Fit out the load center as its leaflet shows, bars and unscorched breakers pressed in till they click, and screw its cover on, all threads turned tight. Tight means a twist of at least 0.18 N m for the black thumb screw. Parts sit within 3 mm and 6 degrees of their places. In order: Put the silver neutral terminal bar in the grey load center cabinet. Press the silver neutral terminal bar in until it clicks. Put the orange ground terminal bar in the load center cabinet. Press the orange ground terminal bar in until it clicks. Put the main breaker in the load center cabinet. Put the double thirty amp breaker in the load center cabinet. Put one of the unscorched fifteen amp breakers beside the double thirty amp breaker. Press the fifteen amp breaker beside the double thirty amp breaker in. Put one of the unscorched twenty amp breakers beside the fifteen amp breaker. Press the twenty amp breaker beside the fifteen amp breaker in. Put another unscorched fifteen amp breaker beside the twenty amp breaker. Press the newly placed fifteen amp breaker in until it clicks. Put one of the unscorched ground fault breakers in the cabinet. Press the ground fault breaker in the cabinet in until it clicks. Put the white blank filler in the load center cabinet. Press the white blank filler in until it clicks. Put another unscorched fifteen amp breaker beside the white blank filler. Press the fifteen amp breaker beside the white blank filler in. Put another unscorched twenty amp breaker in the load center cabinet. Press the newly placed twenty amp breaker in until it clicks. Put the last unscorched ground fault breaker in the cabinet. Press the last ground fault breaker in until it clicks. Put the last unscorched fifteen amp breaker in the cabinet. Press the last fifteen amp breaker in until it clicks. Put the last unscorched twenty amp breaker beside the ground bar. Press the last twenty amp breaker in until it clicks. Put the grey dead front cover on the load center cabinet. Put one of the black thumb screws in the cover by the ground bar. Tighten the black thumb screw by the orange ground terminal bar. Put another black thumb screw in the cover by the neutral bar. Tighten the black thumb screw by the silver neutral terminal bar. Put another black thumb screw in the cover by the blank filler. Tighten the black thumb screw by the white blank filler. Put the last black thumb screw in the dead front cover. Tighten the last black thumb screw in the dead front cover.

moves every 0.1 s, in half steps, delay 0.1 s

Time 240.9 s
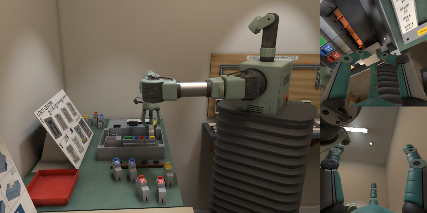C517 R610566632492401487448493585142t500418647i571541647m429541647e681643627 L489626587500600500493500600022t500518645i517491646m483490646e495563517

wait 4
L501498498
L500498497
hold
hold
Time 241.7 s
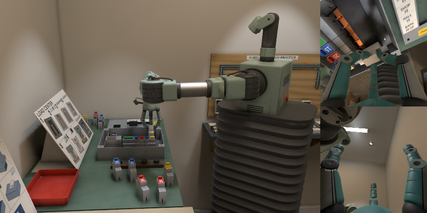C517 R610566632492401487448493585142t500418647i571541647m429541647e681643627 L489626587500600500493500600022t500518645i517491646m483490646e495563517

hold
L506500502i481508490
L508502506
L508508506499500502500
L505514503
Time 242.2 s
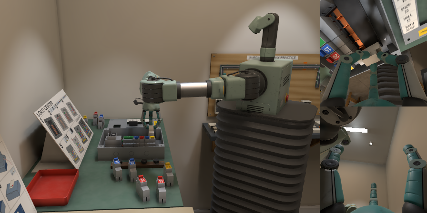C517 R610566632492401487448493585142t500418647i571541647m429541647e681643627 L489627587500600500493500600022t500518645i517491646m483490646e495564518

L503520500
L503520500
L503514500
hold
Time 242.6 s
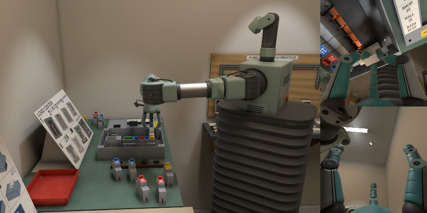C517 R610566632492401487448493585142t500418647i571541647m429541647e681643627 L490630588500600500493500600022t500518645i517491646m483490646e495566518

hold
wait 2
Lt500494498i490504496m510504496
Lt500501500i499500500m501500500
Lt500501500i501499500m499499500
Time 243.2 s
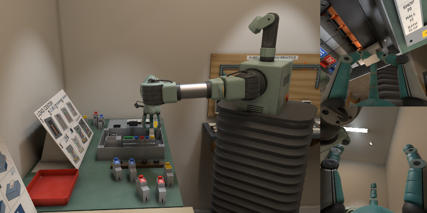C517 R610566632492401487448493585142t500418647i571541647m429541647e681643627 L490631588500600500493500600022t500518645i517490646m483490646e495566518

Lt500503500i502499500m498499500
Li502499499m498499499
Lt500502500
hold
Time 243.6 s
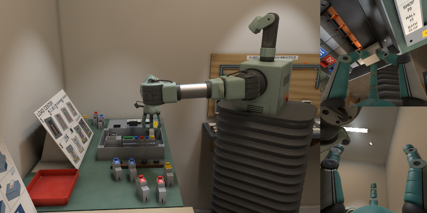C517 R610566632492401487448493585142t500418647i571541647m429541647e681643627 L490631588500600500493500600028t500521646i520489646m480489646e495566518

hold
Lt500502500m499499500
L501496498i501499501m499499501
L501490498t500503501m499499501
L501478498i501499501
L490474498
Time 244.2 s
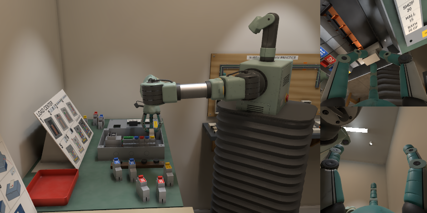C517 R610566632492401487448493585142t500418647i571541647m429541647e681643627 L490630588500600500493500600033t500524646i521488646m478487647e495566518

L465478495503500500500
L455494495
L466512496
L487524498
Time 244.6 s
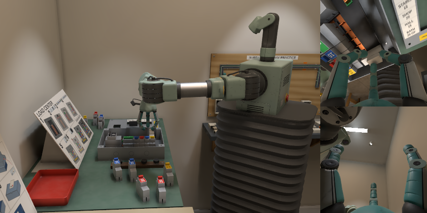C517 R610566632492401487448493585142t500418647i571541647m429541647e681643627 L484628587500600501493499600034t500525647i522488647m478488646e495564517

L501530498
L503532500m499499501
Lm497499503
Lm495498504
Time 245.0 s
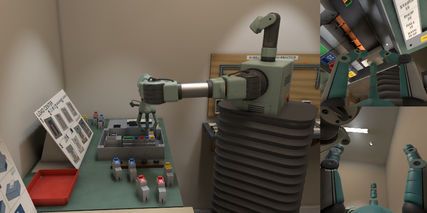C517 R610566632493401487448492585142t500418647i571541647m429541647e680643627 L485629587501600501493499600032t500525647i522488647m481488643e495565518

Lm495499506
Lm495499506
Lm494499507
L497522498
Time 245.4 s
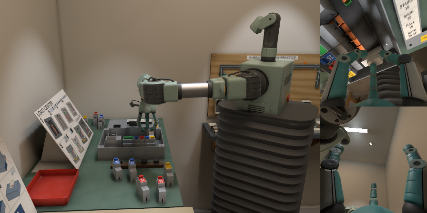C517 R610566632493401487448492585142t500418647i571541647m429541647e680643627 L484629587501600501493499600033t500525647i522488647m480487644e495565518

L495508497m493499507
L493492495t500502500i502499500m490497506
L493478493
L494466484500498503500t500502500i502499500m492497504
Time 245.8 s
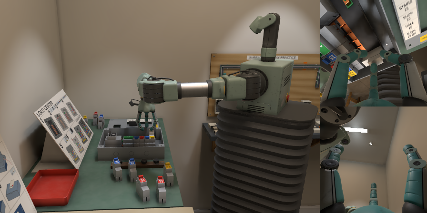C517 R609566633492401487448493585142t500418647i571541647m429541647e680643627 L483628587501600500493500600038t500527647i523487647m475487649e495564518

L489456450500496503500m495497502
L476454412502492501500m503500498
L463468376500488500500m505501496
L454484353500486500500m505501497
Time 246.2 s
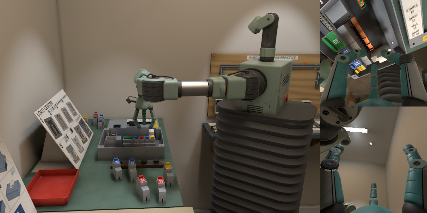C517 R610565632492401487448492585142t500418647i571541647m429541647e681643627 L479621575500600501489499599041t500528647i524486647m474485649e496559506

L447494343500482500500m502501498
L446498340500482500500
L446498340500482500500
L449498339499482502500
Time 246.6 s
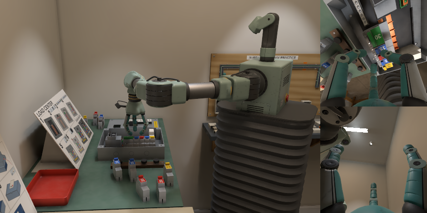C517 R609565632492401487448492585142t500418647i571541647m429541647e681643627 L470621548500600501479499598039t500528647i524486647m476486647e503559485

L449498339499480502500
L450500342497482500500
L452510353498484499500
L457520370498488499500
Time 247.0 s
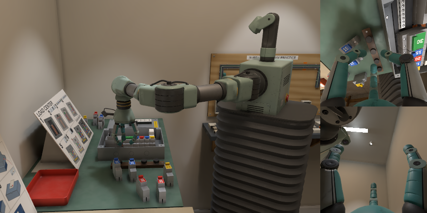C517 R610565632492401487448492585142t500418647i571541647m429541647e681643627 L461622521500600501469499595039t500528647i524486647m476486647e510559471

L471532406499492502500
L484536442
L494528474499498502500
hold
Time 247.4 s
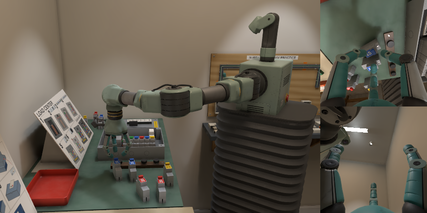C517 R609565632492401487448493585142t500418647i571541647m429541647e681643627 L457627509500600501466499594039t500528647i524486647m476486647e513560467

hold
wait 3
L503496502
L505496503
hold
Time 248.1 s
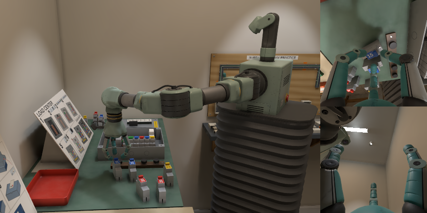C517 R609565632492401487448493585142t500418647i571541647m429541647e681643627 L456628508500600500465500594039t500528647i524486647m476486647e513561467

L503496502
hold
hold
L502512501
L503528500
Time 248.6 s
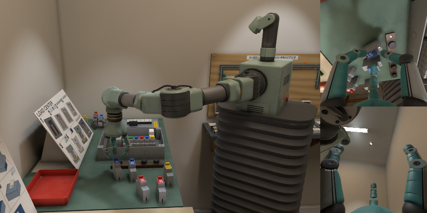C517 R609565632492401487448493585142t500418647i571541647m429541647e681643627 L456629509500600500465500594039t500528647i524486647m476486647e513561467

L503536500
L503532500t500495500i496502500m504502500
L502518501t500488500i489506500m511506500
Lt500491500i492504500m508504500
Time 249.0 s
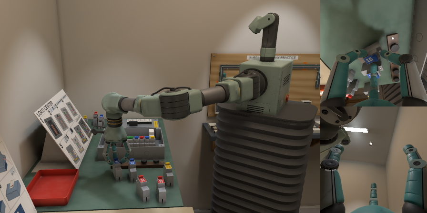C517 R609566632492401487448493585142t500418647i571541647m429541647e681643627 L456634508500600500465500594034t500525647i522487647m478487647e513563468

Lt500495498i493504497m506504497
L504498501t500492495i488507493m512507493
Lt500487493i481511489m518510489
L503494500
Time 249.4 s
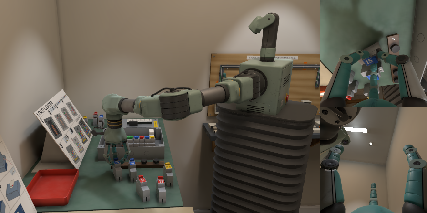C517 R609566632492401487448493585142t500418647i571541647m429541647e681643627 L456635509500600500465500594023t500519646i517490646m482491646e513563468

L503478500
L503456500
L503420502i482509490
L504390505
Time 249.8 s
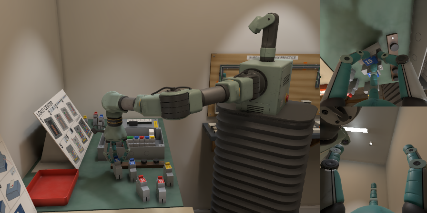C517 R609565632492401487448493585142t500418647i571541647m429541647e681643627 L456631508500600500465500594022t500519646i517491646m483491646e513562468

L510370527500502500500
L521372554502506501500
L532404596504510501500
L541442629508514503500
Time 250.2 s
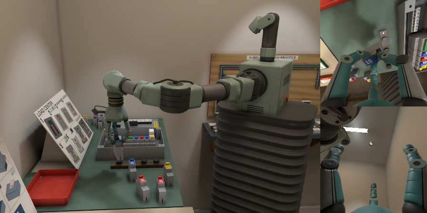C517 R610565632492401487448492585142t500418647i571541647m429541647e681643627 L459609516499600502468498595022t500518646i517491646m483491646e512555469

L548474651509518501500
L552490659510518502500
L552494662510518502500
L554496660512518504500
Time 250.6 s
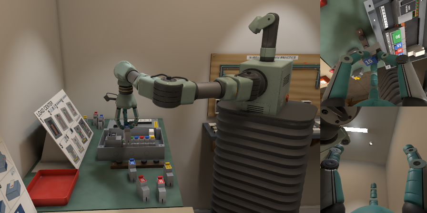C517 R609566632492401487448493585142t500418647i571541647m429541647e680643627 L466607542498600507478493597022t500518646i517491646m483491646e506555480

L552496662513520502500
L554498660512520501500e461506600
L554506660510516500500e464504609
L552518649509514501500e470512609
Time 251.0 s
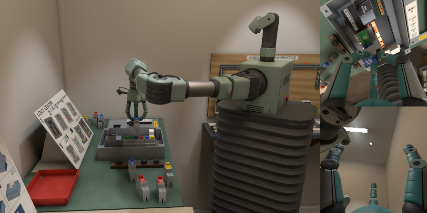C517 R609565632492401487448492585142t500418647i571541647m429541647e681642627 L475607570498599514489486598022t500518646i517491646m483491646e499556496

L546556608
L538584561504504501500m518508491
L528588522
L519570504
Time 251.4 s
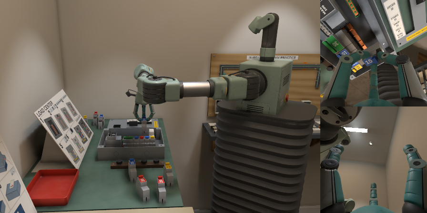C517 R610566633492401487448493585142t500418647i571541647m429541647e681643627 L481619584499599516492484598022t500518646i517491646m483491646e497563506

L511540498
L506518499
hold
hold
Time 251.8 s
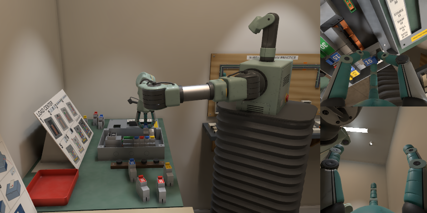C517 R610566632492401487448493585142t500418647i571541647m429541647e681643627 L482624584499599517492483598022t500518646i517491646m483491646e497566506

L503496500
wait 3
L502496497
hold
hold
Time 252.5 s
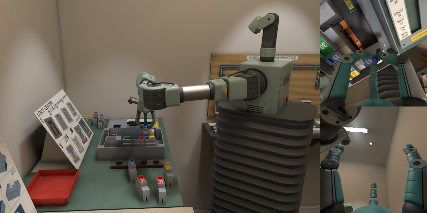C517 R610566632492401487448493585142t500418647i571541647m429541647e681643627 L482624584499599517492483598022t500518646i517491646m483491646e497566506

hold
L507498500
L512502501
L509508501499500502500
L507512500
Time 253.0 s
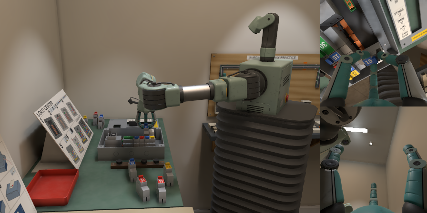C517 R609566632492401487448493585142t500418647i571541647m429541647e681643627 L483625584499599517492483598022t500518646i517491646m483491646e497566505

L504514501i481508490m518507491
L503512500
L503508500
hold
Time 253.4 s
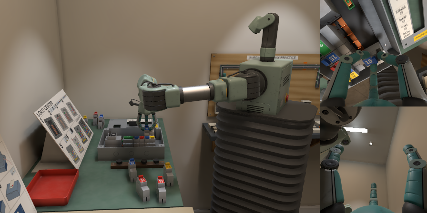C517 R610566632492401487448493585142t500418647i571541647m429541647e681643627 L484627584498599516492484598022t500518645i517490646m483490646e497567506

hold
hold
Lt500494498i490505496m510504496
Lt500499500i499500500m501500500
Lt500501500i501499500m499499500
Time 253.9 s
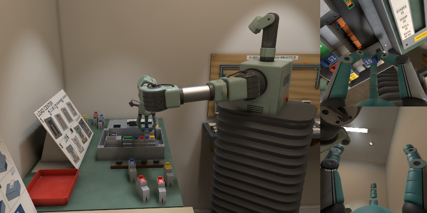C517 R610566632492401487448493585142t500418647i571541647m429541647e681643627 L484628584498599516492484598022t500518646i517490646m483490646e497568506

Lt500502500i502499500m497498500
L503498500t500503499i502499499m497498500
Li501499499
Lm497498501
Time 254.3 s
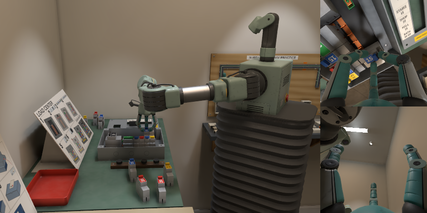C517 R610566632492401487448493585142t500418647i571541647m429541647e681643627 L484628584498599516492484598028t500522646i520489646m481489645e497568506

Lm497498501
L500496503496500499500m497498501
L501496508487500498500m496498501
L501492516478500499500
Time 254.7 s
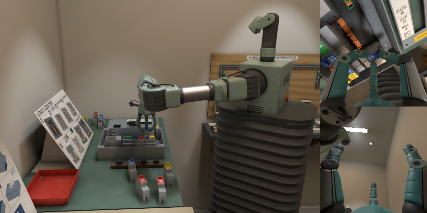C517 R610566632492401487448493585142t500418647i571541647m429541647e681643627 L483628584498599515492485599031t500523645i521488646m480488646e497567507

L502490518474502499500
L487490515478502499500t500501501i501499500m501500500
L464494506487502498500t500502501
L457504499m501500500
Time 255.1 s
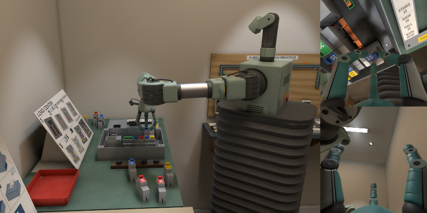C517 R610566632492401487448493585142t500418647i571541647m429541647e681643627 L482627587499600502493498600033t500523646i521488646m478487646e495563517

L469518495
L488528496500500500500t500501500
L501528498
L503530500
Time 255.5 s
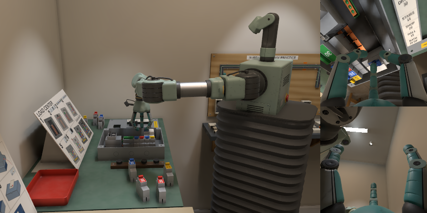C517 R610565632492401487448492585142t500418647i571541647m429541647e681643627 L477628586501600501493500600033t500525646i522487646m479488645e495564519

Lm497499503
Lm495499505
L496524499m495499506
Lm495499506
